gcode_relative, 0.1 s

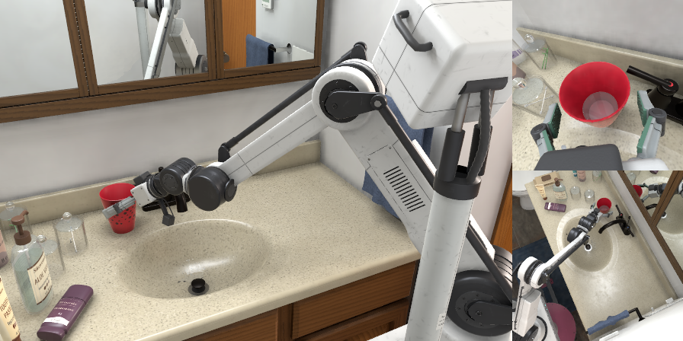R 773 528 88, 68 48 -55, 57 -82 0, 116. Camera -409 690 774, 80 -39 -46, -44 -90 0

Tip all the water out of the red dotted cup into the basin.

G91 G1 X4.6 Y2.7 Z-3.2
